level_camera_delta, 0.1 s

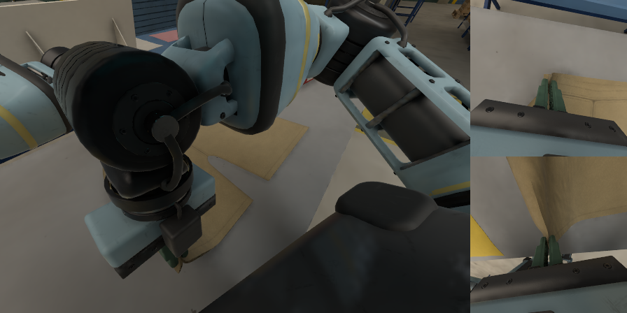R -83 264 57, -6 97 -22, 65 21 73, 5. L -366 314 391, -35 87 33, 69 0 73, 5. Base. Head -31 48. Camera 378, 0 74 67, 100 0 0

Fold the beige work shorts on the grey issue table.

R510487512496503504495 L504492505500502500495 B500500500
